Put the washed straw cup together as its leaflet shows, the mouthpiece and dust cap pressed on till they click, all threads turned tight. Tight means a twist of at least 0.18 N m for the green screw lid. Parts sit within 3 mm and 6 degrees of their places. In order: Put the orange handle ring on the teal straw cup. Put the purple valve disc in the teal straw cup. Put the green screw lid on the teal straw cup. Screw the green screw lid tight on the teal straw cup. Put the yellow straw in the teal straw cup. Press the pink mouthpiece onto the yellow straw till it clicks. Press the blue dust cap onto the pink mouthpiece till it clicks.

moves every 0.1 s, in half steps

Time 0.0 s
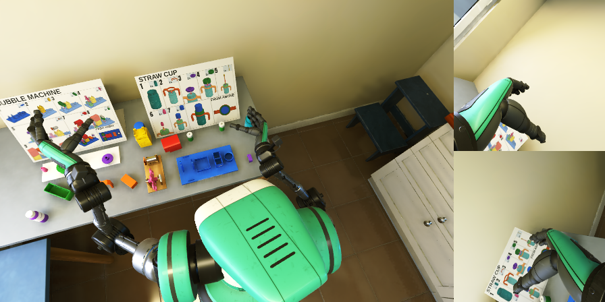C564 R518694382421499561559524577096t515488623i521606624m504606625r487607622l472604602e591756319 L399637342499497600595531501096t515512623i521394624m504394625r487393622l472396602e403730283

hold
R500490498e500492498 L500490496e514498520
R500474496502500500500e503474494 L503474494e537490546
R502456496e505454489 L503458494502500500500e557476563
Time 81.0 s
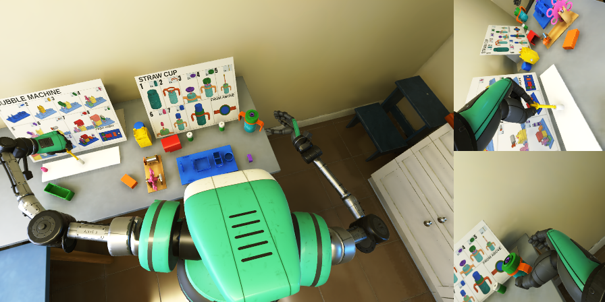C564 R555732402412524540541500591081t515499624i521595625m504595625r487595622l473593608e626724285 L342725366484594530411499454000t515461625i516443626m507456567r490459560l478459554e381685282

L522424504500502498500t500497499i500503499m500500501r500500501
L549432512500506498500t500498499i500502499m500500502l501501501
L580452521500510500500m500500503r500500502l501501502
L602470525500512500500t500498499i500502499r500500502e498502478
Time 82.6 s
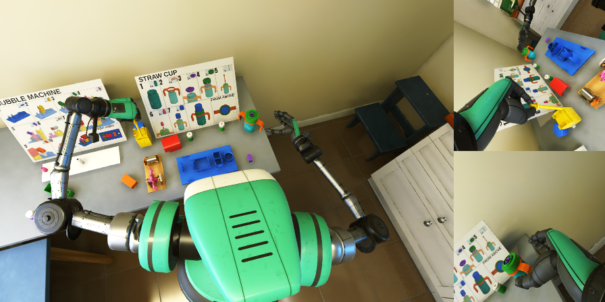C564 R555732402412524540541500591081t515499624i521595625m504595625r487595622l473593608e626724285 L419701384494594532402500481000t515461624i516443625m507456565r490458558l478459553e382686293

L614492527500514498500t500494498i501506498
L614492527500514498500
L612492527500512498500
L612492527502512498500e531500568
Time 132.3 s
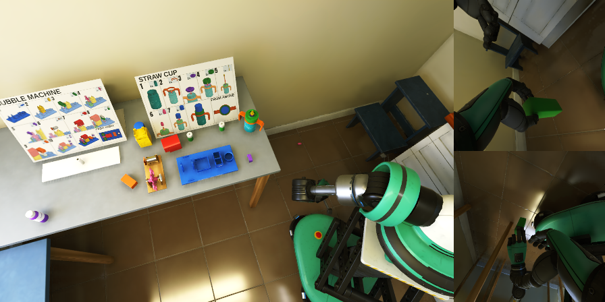C564 R671822367401511496511599491081t515499624i521595625m504595625r487595622l473593608e734754295 L641863367483594530414501449033t515477624i523429625m506429625r490457556l478458551e582747328

R498526498e508534497 L498526496498498502500e496532477
R498542498498500500500e513554495 L497542492e495548473
R498550500e510560497 L500548498e499554476
R500560498e508562501 L498560496e505562472
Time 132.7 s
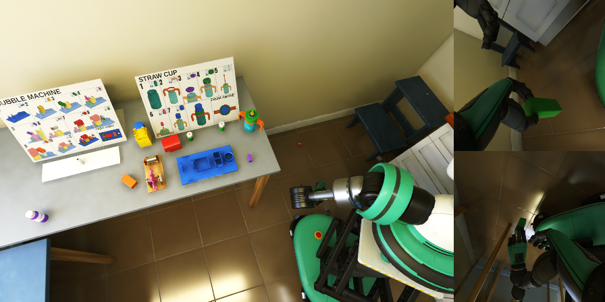C564 R671830366401511496511599490081t515499624i521595625m504595625r487595622l473593608e735763295 L640870366482594528415499448033t515477624i523429625m506429625r490457556l478458551e582756323

R500552500500500502500e510562499 L500552498e504556478
R502546500e513562495 L498546496e500552484
R500542500e515562494 L500542500500500500500e495548489
R500544500e515562496 L500546498e499550488
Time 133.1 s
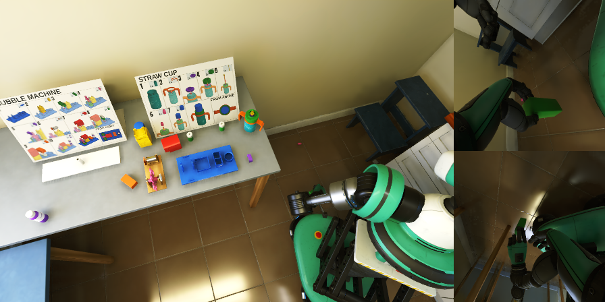C564 R671841366401510496511599489081t515499624i521595625m504595625r487595622l473593608e737776295 L640882366482594528415499448033t515477624i523429625m506429625r490457556l478458551e583766320

R500544500e515562496 L502544500e499550488
R500546500e515562496 L500544500e500548486
R500544500e513564495 L498542502e499548488
R500542500e515564496 L500542500e499548488
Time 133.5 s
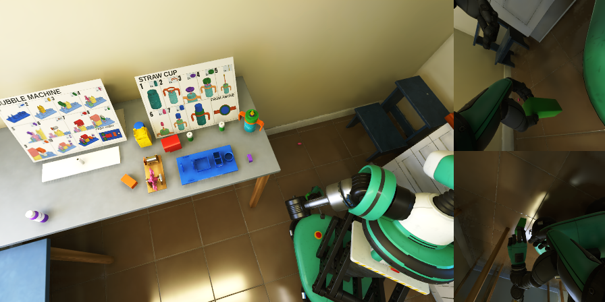C564 R671850366401510496511599490081t515499624i521595625m504595625r487595622l473593608e740788294 L640891366482594528414499448033t515477624i523429625m506429625r490457556l478458551e583777318

R500542500e515564496 L500542500e500548486
R500542500e514564498 L502542500e502548484
R500540502e512564497 L502540502t503472491e504548482
R502540502e514564498 L502540504e507548477
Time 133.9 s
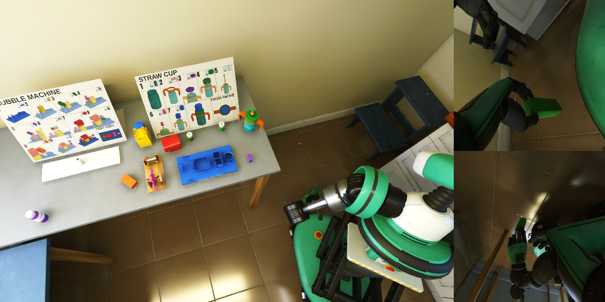C564 R671859366401510496511599489081t515499624i521595625m504595625r487595622l473593608e743801293 L640900366482594528414499448033t515477624i523429625m506429625r490457556l478458551e583786315

R502534504e516564498 L502534504502500498500e505546476
R502524504502500498500e517560496 L502524504e500536480
R502508504e510536497 L503510506e504522478
R502498502 L503500506
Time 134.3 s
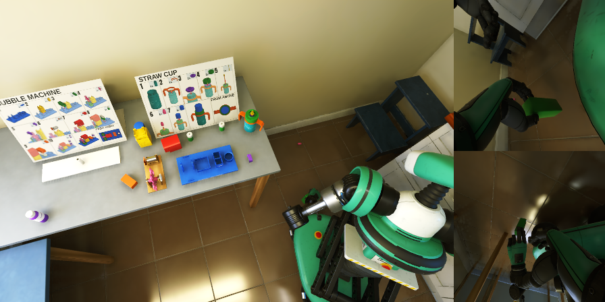C564 R671863367401511496512599491081t515499624i521595625m504595625r487595622l473593608e746813293 L641904367483594529414500448033t515477624i523429625m506429625r490457556l478458551e583794311

L502496502
hold
hold
hold
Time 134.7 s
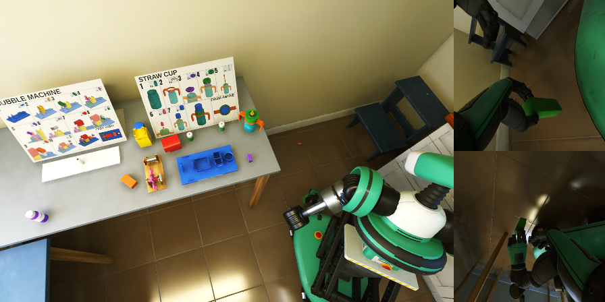C564 R671863367401511496511599491081t515499624i521595625m504595625r487595622l473593608e746812293 L641903367483594529414500448033t515477624i523429625m506429625r490457556l478458551e584794310

B501499498
B507498488
B517496471
B526494454
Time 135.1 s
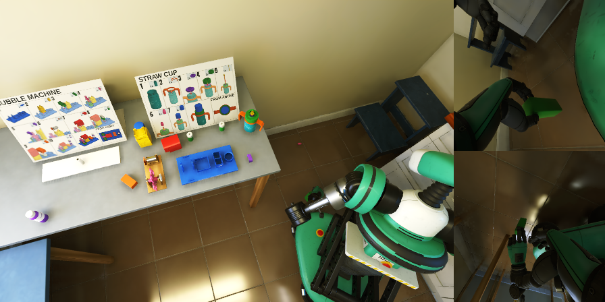C564 R679863370401511501511599490081t515499624i521595625m504595625r487595622l473593608e748812292 L649903372484594530412500453033t515477624i523429625m506429625r490457556l478458551e587794315

B530492447
B528492449
B521494461
B511498479
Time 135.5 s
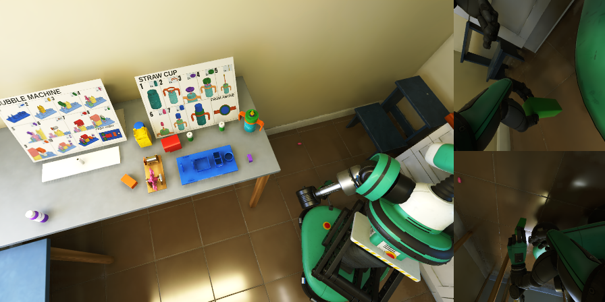C564 R698863375402511514509599488081t515499624i521595625m504595625r487595622l473593608e758812289 L669904381488594531407500464033t515477624i523429625m506429625r490457556l478458551e601794334

B506504492
B507513495
B512524491
B518535487
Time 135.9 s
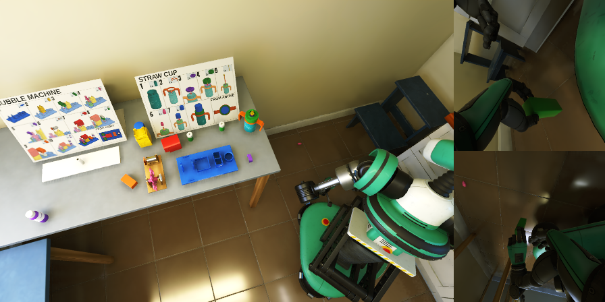C564 R697863380402511516509599489081t515499624i521595625m504595625r487595622l473593608e756812293 L668903386488594532406500466033t515477624i523429625m506429625r490457556l478458551e600794341

B523544483
B527551480
B530556478
B532560477
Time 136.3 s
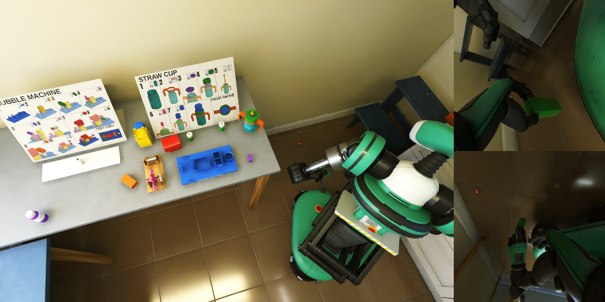C564 R693863399403511521509599488081t515499624i521595625m504595625r487595622l473593608e747812308 L664903407490594532404500471033t515477624i523429625m506429625r490457556l478458551e594794365

B533562476
B533562475
B532560476
B530557478
